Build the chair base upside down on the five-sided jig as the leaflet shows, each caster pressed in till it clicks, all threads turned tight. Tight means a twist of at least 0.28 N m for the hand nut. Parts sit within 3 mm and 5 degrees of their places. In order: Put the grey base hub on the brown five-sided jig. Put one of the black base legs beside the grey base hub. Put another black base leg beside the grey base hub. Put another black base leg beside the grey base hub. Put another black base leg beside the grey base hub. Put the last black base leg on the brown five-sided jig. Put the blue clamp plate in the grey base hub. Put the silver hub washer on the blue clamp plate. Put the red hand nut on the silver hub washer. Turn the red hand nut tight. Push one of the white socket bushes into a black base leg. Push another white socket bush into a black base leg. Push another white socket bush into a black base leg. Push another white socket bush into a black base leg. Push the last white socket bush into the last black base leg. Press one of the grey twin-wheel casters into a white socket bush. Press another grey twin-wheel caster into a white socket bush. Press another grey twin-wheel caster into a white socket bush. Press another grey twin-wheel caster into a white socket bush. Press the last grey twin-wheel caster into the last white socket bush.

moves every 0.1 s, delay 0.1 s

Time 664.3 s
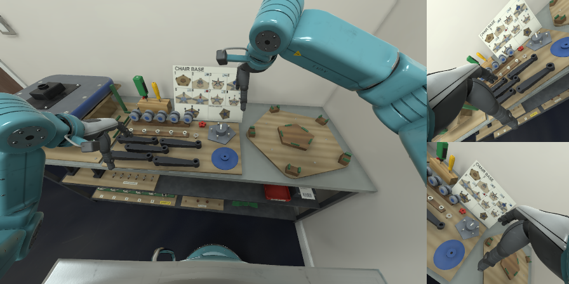C550 R521557349500600500503500600096t515488623i521606624m504606625e586529299 L430579315500600500497500400096t515512623i521394624m504394625e390584260 E501550

hold
R500497500 L500498500
R500491499e501486497 L500492500e496489498
R500484499e501475495 L500484499e494478495
R500476499e501469493 L500477499e494471495
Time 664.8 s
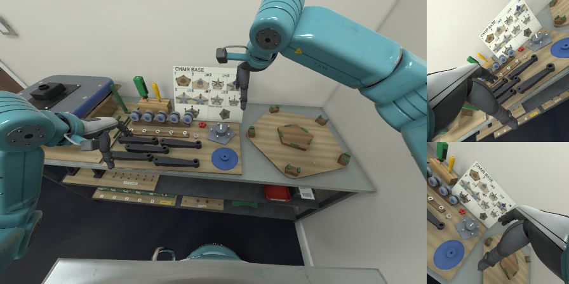C550 R521556350500600500503500600096t515488623i521606624m504606625e586529299 L430579315500600500497500400096t515512623i521394624m504394625e389584260 E501550

R500473499e500468494 L500473499e495469498
R500473500e499468494 L500472500e495469499
R500476500e499471494 L500475501e496472498
R500478500e499474495 L500478500e497475496
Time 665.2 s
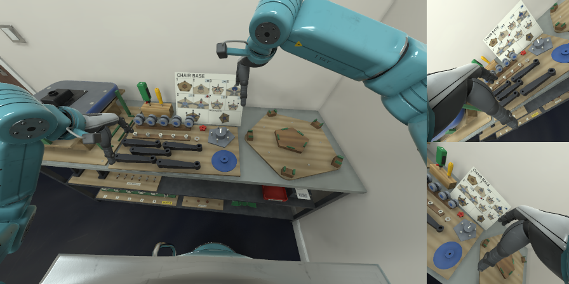C550 R521555353500600500503500600096t515488623i521606624m504606625e586526299 L430577318500600500497500400096t515512623i521394624m504394625e387581263 E501550

R500479500e499474495 L500479500e497475496
R500479501e499475496 L500479500e497475496
R500479501e499475496 L500479500e497475497
R500481500e499476496 L500480500e497476496
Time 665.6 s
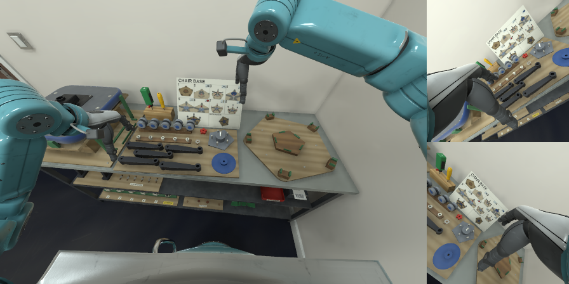C550 R521555355500600500503500600096t515488623i521606624m504606625e586523299 L430577320500600500497500400096t515512623i521394624m504394625e386578264 E501550

R500482500e500477496 L500482501e497476495
R500486501e500479497 L500486501e496477492
R500493501e500487498 L500493500e496485494
Le497494497
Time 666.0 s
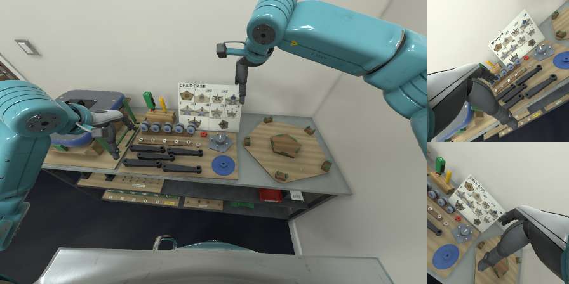C550 R521557357500600500503500600096t515488623i521606624m504606625e585523300 L430579323500600500497500400096t515512623i521394624m504394625e385578264 E501550

hold
hold
hold
Rt500501500i500499500m500499500 L488502498e485489485
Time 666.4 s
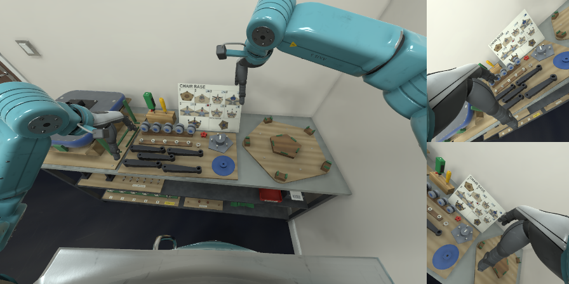C550 R521557357500600500503500600096t515488623i521606624m504606625e585522300 L430580323500600500497500400096t515512623i521394624m504394625e384576263 E501550

Rt500506501i500494501m500493500 L474505496e475483470
Rt500511501i500489501m500488500 L460508493e475486457
Rt500515501i500486501m500488500 L452511491e483495451
Rt500513500i500488500m500488500 L448511491e492503453
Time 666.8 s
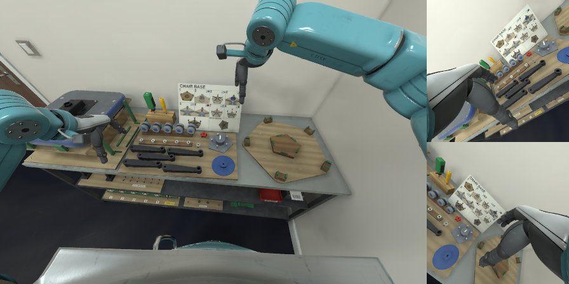C550 R521557358500600500503500600086t515496624i521597626m504597625e586522300 L418582321500600500497500400096t515512623i521394624m504394625e376572252 E501550

Rt500506501i500497500m500498500 L449511492
Rt501524499i500485500m500491500 L458509493
Rt500502500i500497500m500496500 L470507495
Rt500513499i500492500m500495500 L484504497
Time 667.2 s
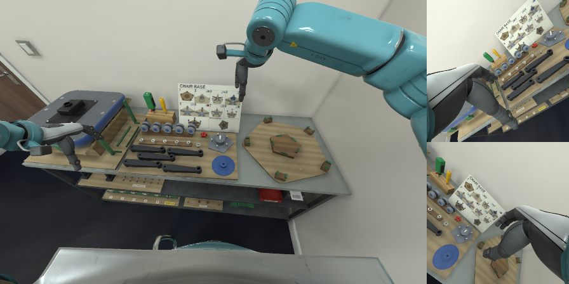C550 R521557357500600500503500600056t515514625i521583626m504588625e586522300 L398587318501600500497500400096t515512623i521394624m504394625e375574236 E501550

Rt499492500i500504500
Rt500493500i500504500m500500499
Rm500501500
Rm500501500
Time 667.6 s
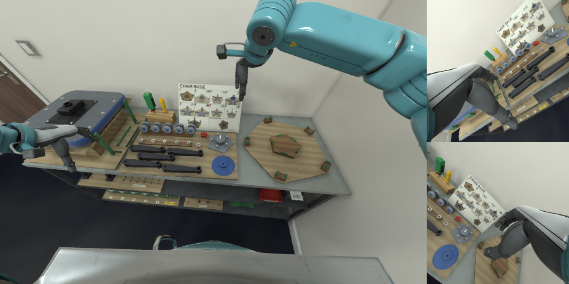C550 R521557358500600500503500600060t515510625i521585626m504586625e585522300 L396587317500600500497500400096t515512623i521394624m504394625e376575233 E501550

R499501499499500501500
R496504497498500503500
R492507495496500506500
R488510492493499509500
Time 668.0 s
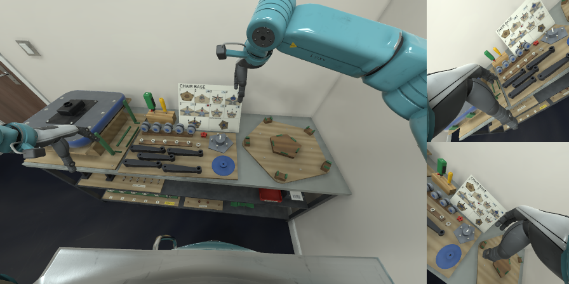C550 R520558357497600498503502600064t515507625i521586626m504587625e585522300 L396587317500600500497500400096t515512623i521394624m504394625e376575233 E501550

R484512489490499512500e503509500
R480513485488500516500e503510500
R476512482485501519500e503514500
R473511479482501523500e505516499
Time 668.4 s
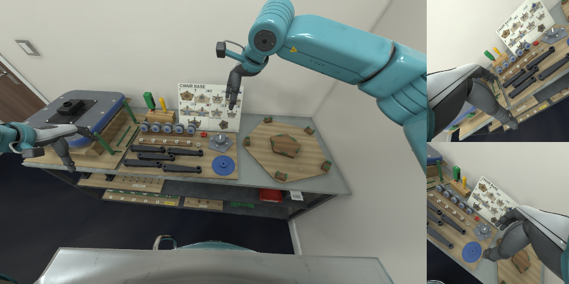C550 R513562352481597485500515599064t515507625i521586626m504587625e586526300 L396587317500600500497500400096t515512623i521394624m504394625e376575234 E501550

R471509477480502526500e505520499
R469502476478504528500e504522499
R468496476474506530500e504524498
R470488479471508533500e504526497
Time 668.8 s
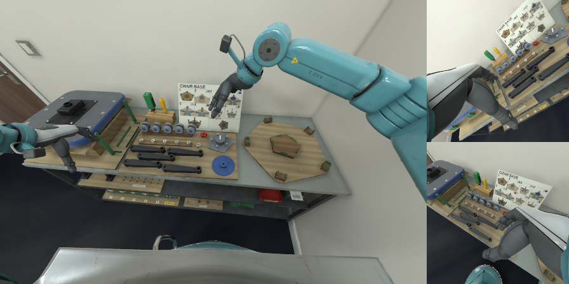C550 R497564340443571458492545589064t515507625i521586626m504587625e588534300 L396587317500600500497500400096t515512623i521394624m504394625e376575233 E501550

R474480483468510535500e506527495
R480474490465512535500e506529493
R487469499462514536500e506531491
R496466509460515537500e507531489
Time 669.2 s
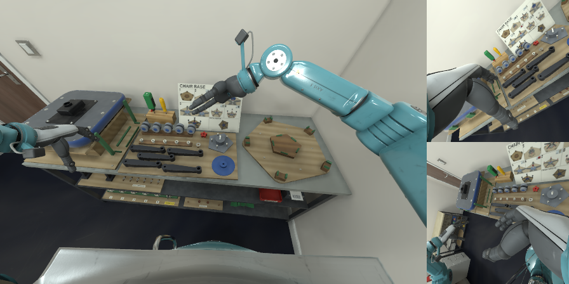C550 R486553334414510450473574562064t515507625i521586626m504587625e590545298 L396587317500600500497500400096t515512623i521394624m504394625e376575234 E501550

R508467521457517537500e508531487 L500500500
R519472533453518537500e508531485
R531481543450519537500e507532483
R542494551449519536500e507532481
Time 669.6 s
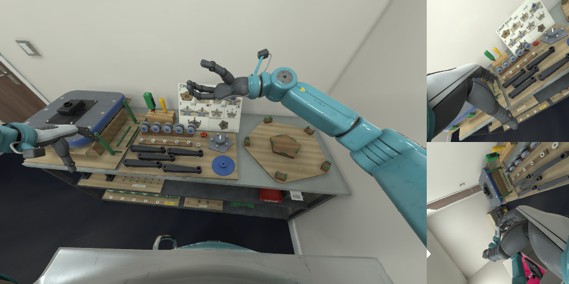C550 R489538343417448482445579526064t515507625i521586626m504587625e593558293 L396587317500600500497500400096t515512623i521394624m504394625e376575234 E501550

R552509556447519536500e507531479
R559527556445519536500e507529478
R564546552445519535500e507528476
R571564544445519534500e508527472
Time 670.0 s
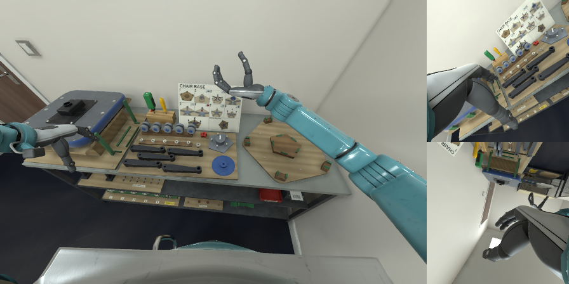C550 R512540369458427554412547495064t515507625i521586626m504587625e596570285 L396587317500600500497500400096t515512623i521394624m504394625e376575234 E501550

R584582533445521534500e512526467
R593596517447524533500e517523461
R593604498449524531500e518519459
R587607480449523531500e518515458
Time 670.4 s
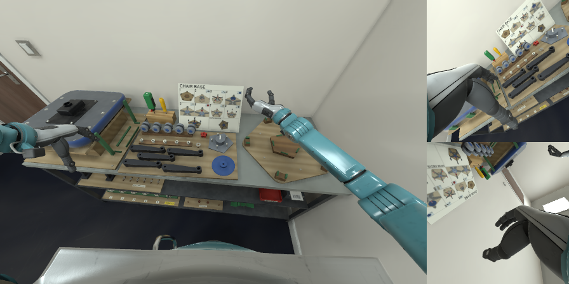C550 R548575385507483598400497507064t515507625i521586626m504587625e601581271 L396587317500600500497500400096t515512623i521394624m504394625e376575234 E501550

R583598464454523529500e518510457
R581582453460522524500e519505457
R578568444465521521500e520499458
R570556440469520519500e520494461
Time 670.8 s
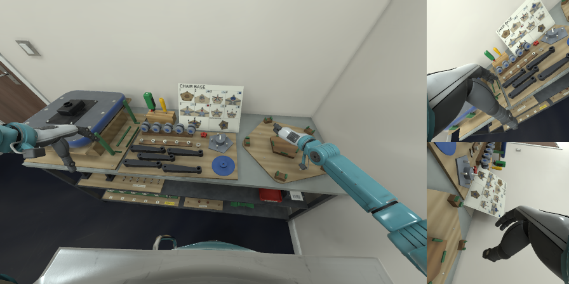C550 R585619370530555578416476549064t515507625i521586626m504587625e609585253 L396587317500600500497500400096t515512623i521394624m504394625e376575233 E501550

R559543440472518517500e518491465
R549532443475516516500e516489470
R540522447478514515500e514487473
R533514451481512514500e513486477
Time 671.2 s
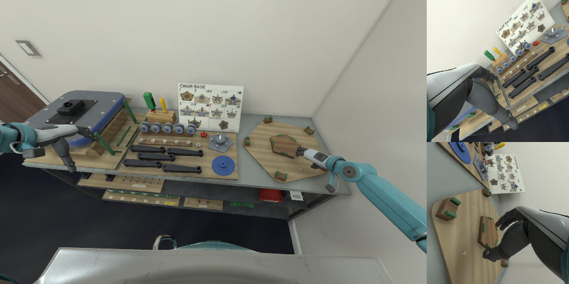C550 R613641340524590536441484579064t515507625i521586626m504587625e618581238 L396587317500600500497500400096t515512623i521394624m504394625e376575234 E501550

R526507457484511513500e511486481
R520503463486509511500e510486485
R515500470488507510500
R512498475491506508500
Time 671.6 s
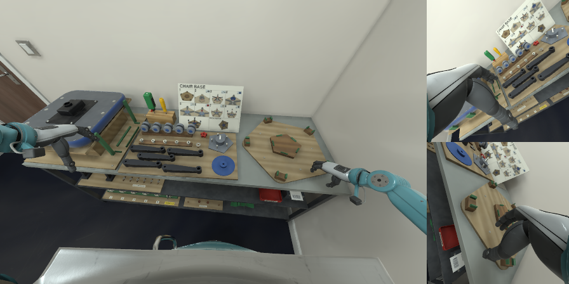C550 R622644322510599512456494589064t515507625i521586626m504587625e622575229 L396587317500600500497500400096t515512623i521394624m504394625e376575234 E501550

R509497481493505507500
R505497485494503505500
R503498490496502503500
R502499495498501502500
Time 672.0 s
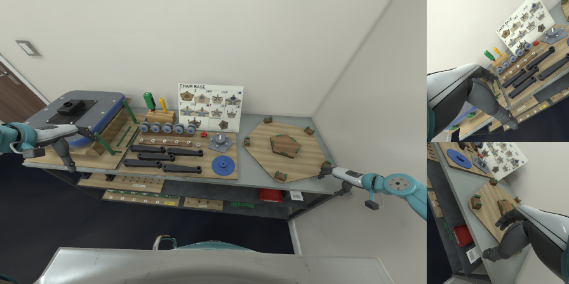C550 R625643313501600501462499592064t515507625i521586626m504587625e625570226 L396587317500600500497500400096t515512623i521394624m504394625e376575234 E501550

hold
hold
hold
B501500503
B503502511
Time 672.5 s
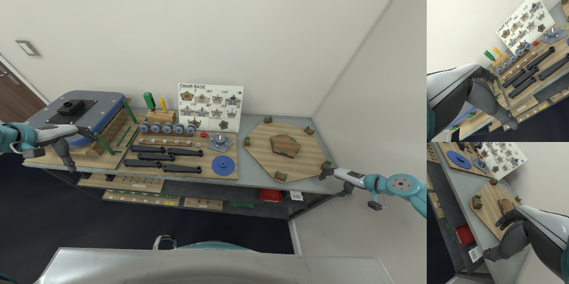C550 R625643312500600500462500593064t515507625i521586626m504587625e625570225 L396587317500600500497500400096t515512623i521394624m504394625e376575234 E501550

B506503522
B509505534
B513507545
B515509555
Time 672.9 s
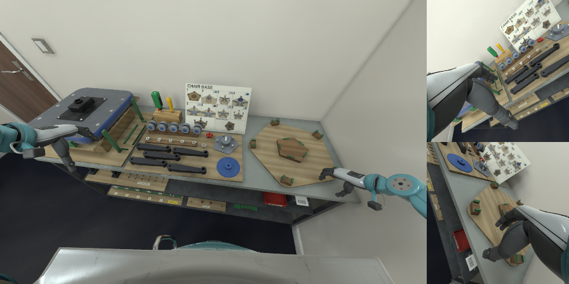C550 R625643313500600500462500593064t515507625i521586626m504587625e625570226 L396587317500600500497500400096t515512623i521394624m504394625e375575234 E501550

B517510563
B518510569
B520511573
B521512576
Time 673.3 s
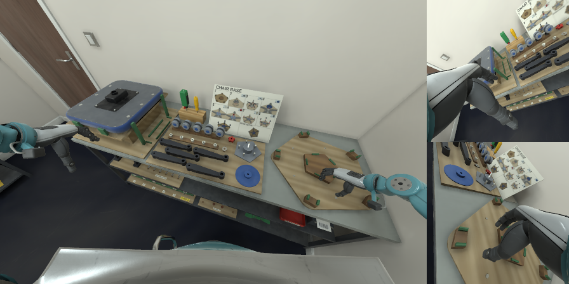C550 R625643312500600500462500593064t515507625i521586626m504587625e625570226 L396587317500600500497500400096t515512623i521394624m504394625e376575233 E501550

B521512577
B520512575
R500499499 B519512572
B518511568
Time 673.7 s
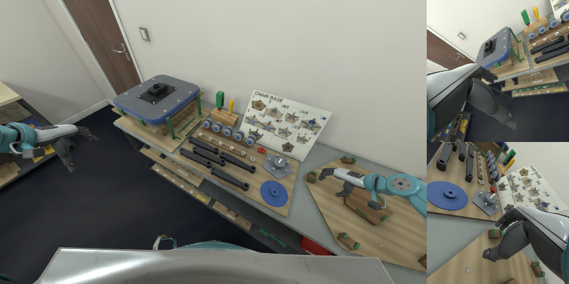C550 R625643312500600500462500593064t515507625i521586626m504587625e625570230 L396587317500600500497500400096t515512623i521394624m504394625e375575231 E501550

B516509561
B514508553
B512507544
B509505533
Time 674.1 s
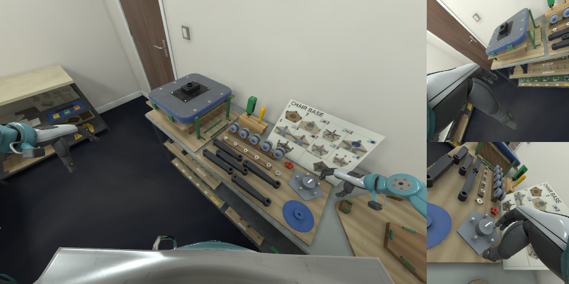C550 R626643312500600500462500593064t515507625i521586626m504587625e626569225 L396587317500600500497500400096t515512623i521394624m504394625e376575233 E501550

B506503521
B503501510
hold
hold
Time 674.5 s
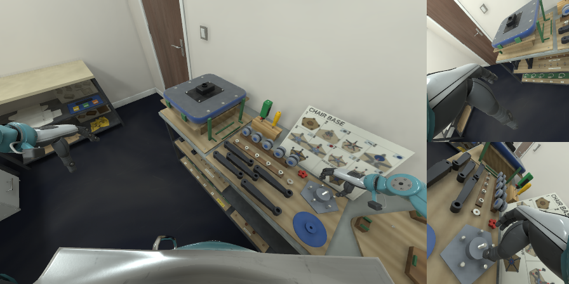C550 R626643312500600500462500593064t515507625i521586626m504587625e626569225 L396587317500600500497500400096t515512623i521394624m504394625e376575233 E501550

hold
hold
E499500
E486499
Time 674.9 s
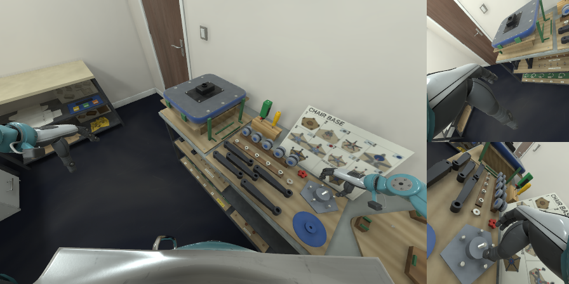C550 R626643312500600500462500593064t515507625i521586626m504587625e626569225 L396587317500600500497500400096t515512623i521394624m504394625e376575234 E501550

E458498
E425497
E399495
E391495
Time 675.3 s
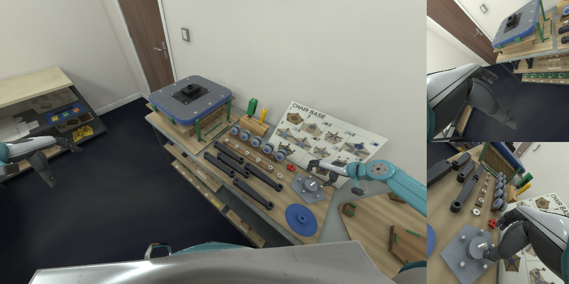C549 R612643330500600500449500586064t515507625i521586626m504587625e625570244 L384587301500600500512500401096t515512623i521394624m504394625e376575216 E493549

E403495
E433497
hold
hold
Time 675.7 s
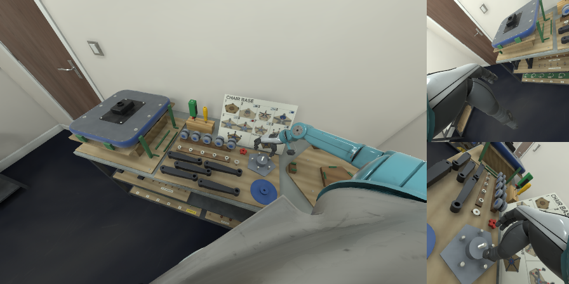C548 R566643365500600500420500560064t515507625i521586626m504587625e610570290 L366588252500600500549500413096t515512623i521394624m504394625e391575169 E471548

hold
hold
hold
hold
R505515497500501500500
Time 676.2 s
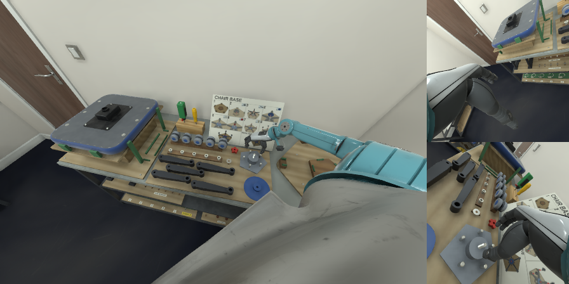C548 R554643370500600500415500553064t515507625i521586626m504587625e605570299 L365588241500600500556500417096t515512623i521394624m504394625e397576161 E466548

R508530494500502500500
R507533495
R503527499
R500522500
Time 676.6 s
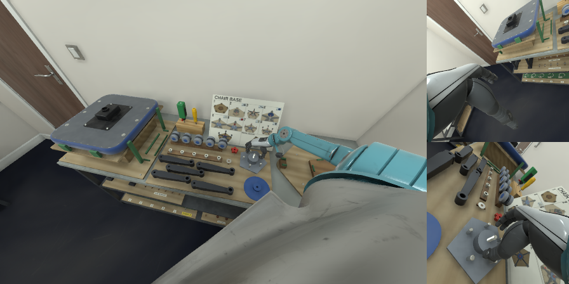C548 R557654369500600500416500555064t515507625i521586626m504587625e602576297 L365588241500600500556500417096t515512623i521394624m504394625e396576161 E466548

R499519500
R500515500
R500512500
R500507500
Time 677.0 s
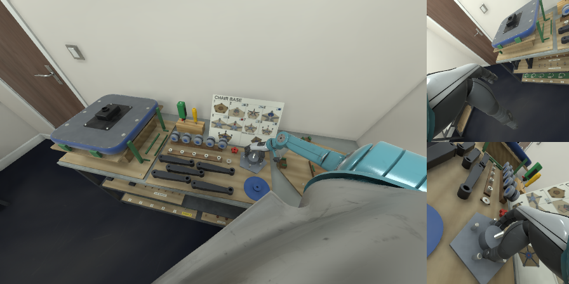C548 R557662369500600500416500555064t515507625i521586626m504587625e597581297 L365588241500600500556500417096t515512623i521394624m504394625e397576161 E466548

R500503500
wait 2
Rt500502500i500499500m500497500
Rt500507500i500493500m500492500
Rt500500499i500501500m500499500
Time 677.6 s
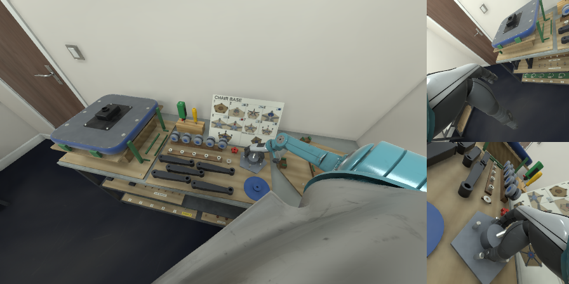C548 R557663368500600500416500555064t515508625i521586626m504586625e596582297 L365588241500600500556500417096t515512623i521394624m504394625e397576161 E466548

Rt500514498i500492499m500496499
Rt502534492i499479496m500489497
Rt505551482i499465491m500481496
R500497500t505551479i499464490m500480495
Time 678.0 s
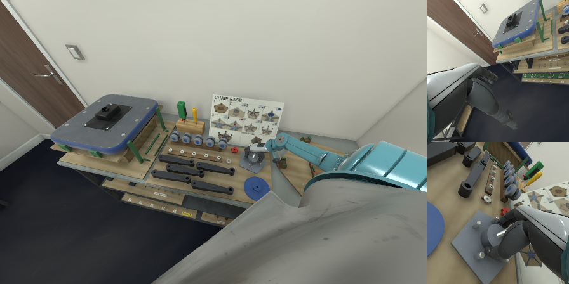C548 R557663368500600500416500555051t515515624i521581625m504581625e596582297 L365588241500600500556500417096t515512623i521394624m504394625e397576161 E466548

R502487500500502500500t505551479i499463489m501478495
R507476500500505500500t505548481i499466490m501480495
R522470496500513500500t504542486i499471493m501483496
R537469492500523500500t503535490i499476495m501486497
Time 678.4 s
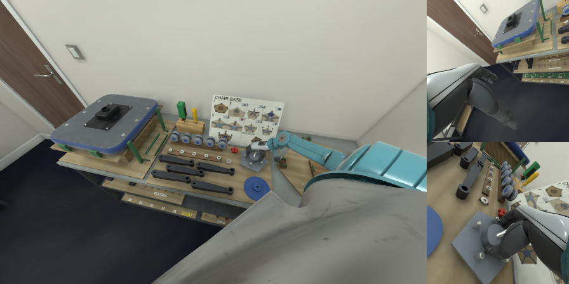C548 R558658368500600500418500558049t515516624i521580625m504580625e600579296 L365588241500600500556500417096t515512623i521394624m504394625e397576161 E466548

R550474490500530500500t501528493i500481497m501489498
R557481489500533500500t500520496i500487498m501492498
R562489488500533501500t500512498i500492499m500494499
R566493488500533500500t500509499i499494499m500495499
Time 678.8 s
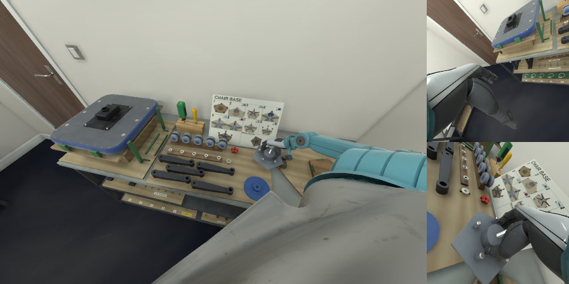C548 R577648364500600500447500585050t515515624i522580625m504580625e614564287 L365588241500600500556500417096t515512623i521394624m504394625e397576161 E466548

R568497487500531500500t500511499
R569500486500528500500t501518498i499489499m500493499
R568503486499525500500t502529494i499483498m500490498
R568504487499522499500t503541488i499474495m501485497
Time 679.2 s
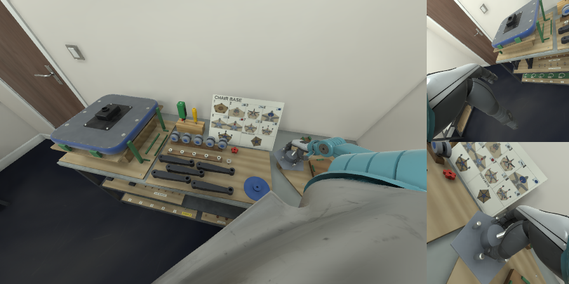C548 R605646359499600501488499599051t515514624i521580625m504580625e617565272 L365588241500600500556500417096t515512623i521394624m504394625e397576161 E466548

R567505487500519499500m501485496e498506492
R567507487500517499500t503539488e495511496
R565509487500514500500t503536490i499477495m501486497e494512505
R562510488500510500500t502531492i499481496m501488497
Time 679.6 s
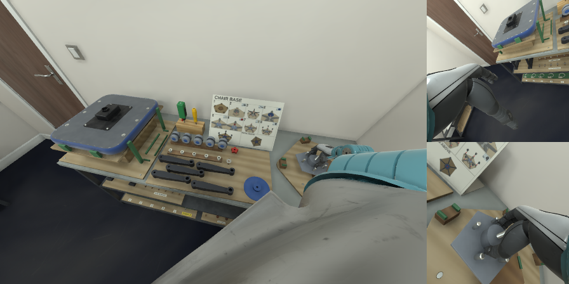C548 R634648354500600500517500598049t515515625i521579625m504580625e616568268 L364588241500600500556500417096t515512623i521394624m504394625e397576161 E466548

R550510490500507499500t501525495i500484498m500490498
R535510493500504499500t501520496i500487498m500491498
R518506496t501517498i500490499m500493499
Rt500514498i499491499
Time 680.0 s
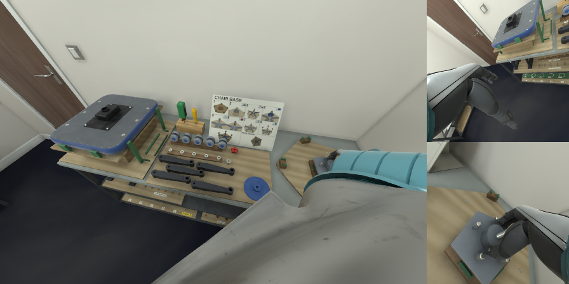C548 R655653350499600501528500596050t515515625i522580626m504580625e612573274 L364588241500600500556500417096t515512623i521394624m504394625e396576161 E466548

Rt501516498
Rt501522496i499487498m501491498
R500500501499501499500t502530493i499482497m501489497
R499503502499502498500t502532492i499481496m501488497
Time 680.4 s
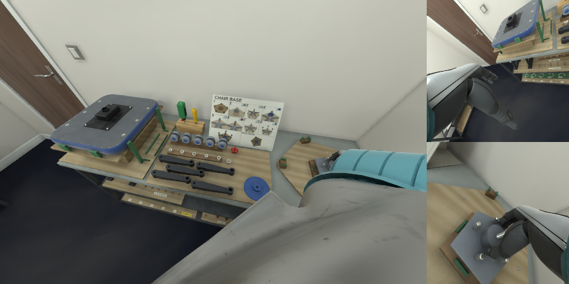C548 R656653349500600501528500596051t515514625i521580626m504580626e612573276 L365588241500600500556500417096t515512623i521394624m504394625e397576161 E466548

R499506502499502498500t502533492i499480496
R499507501499502499500t502532492
R499507501t502530493i499481497
R500509501t502528494i499483497
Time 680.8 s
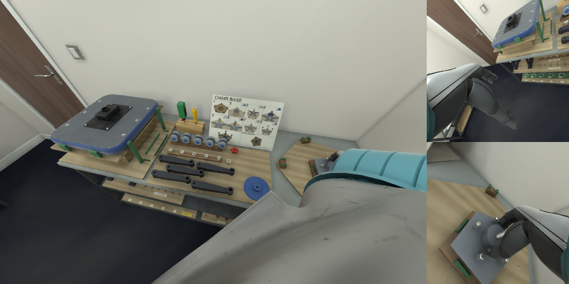C548 R656656350502600499531501595050t515515624i521579625m504580625e611574277 L365588241500600500556500417096t515512623i521394624m504394625e397576161 E466548

R500510500t502526495i499484498m500490498
R500506500t502524495i499485498
Rt502523495i499487498m500492498
R500502500t501522496i499488498
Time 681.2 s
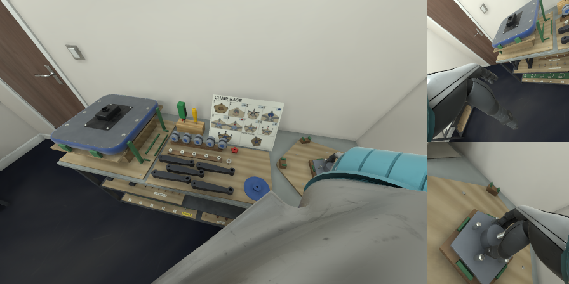C548 R656659350502600499531500595050t515514625i521579626m504579625e609576280 L365588241500600500556500417096t515512623i521394624m504394625e397576161 E466548

Rt501523496
R500500499t501520497i500490499m501493499
Rt500507500i500496500m500498500
Rt500499500i500501500m500501500
Rt500499500m500501500
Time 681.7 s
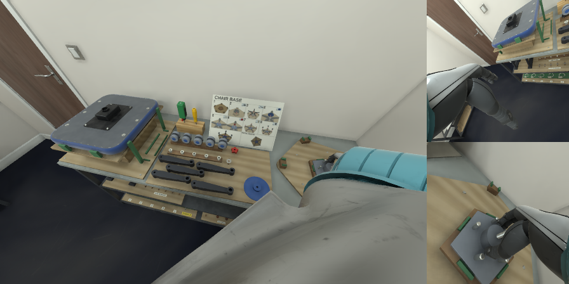C548 R656659350502600499531500595052t515513625i521580626m504580626e609577280 L365588241500600500556500417096t515512623i521394624m504394625e397576161 E466548

R500501500t500498500i500502500m500502500
Rt500498500i500502500m500502500
Rt500494500i500506500m500505500
Rt500496500i500505500
Ri500503500
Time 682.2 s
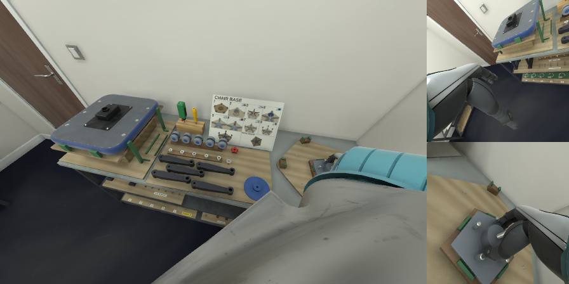C548 R656660350502600499531501595058t515509625i521583626m504583626e609577280 L365588241500600500556500417096t515512623i521394624m504394625e397576161 E466548

hold
R500498500t500500499
R500487500
R499477500
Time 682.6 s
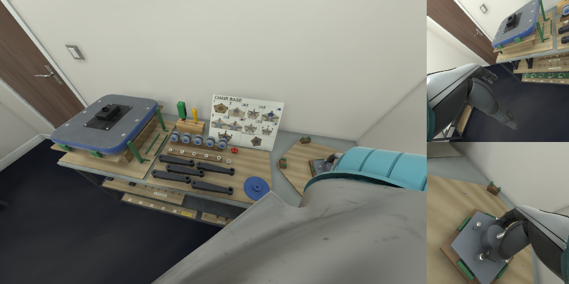C548 R656659350502600499531501595063t515508624i521586626m504586625e609576280 L365588241500600500556500417096t515512623i521394624m504394625e397576161 E466548

R493474500
R483477501t500500501
R465483501500499501500e512483476
R449488501e504496473
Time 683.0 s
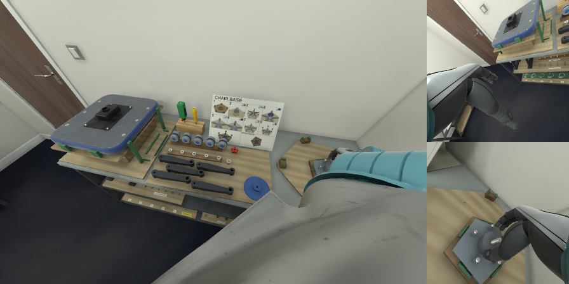C548 R651649350502600499531501595064t515507624i521586626m504586625e615568272 L365588241500600500556500417096t515512623i521394624m504394625e397576161 E466548

R440491501500499501500e496510474
R437493503
R436496503500499500500
R436498503500498500500
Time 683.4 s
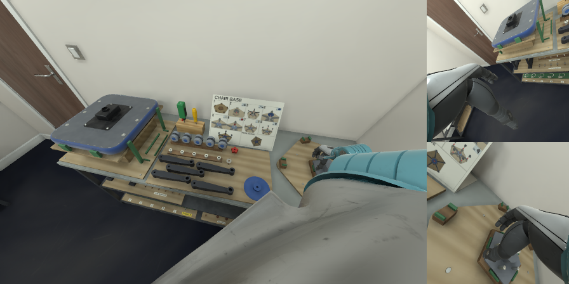C548 R626645351502600498530501595063t515508625i521586626m504586625e614571261 L365588241500600500556500417096t515512623i521394624m504394625e397576161 E466548

R436499503
R435500503501499501500
R435501502501499501500
R436502502500498501500
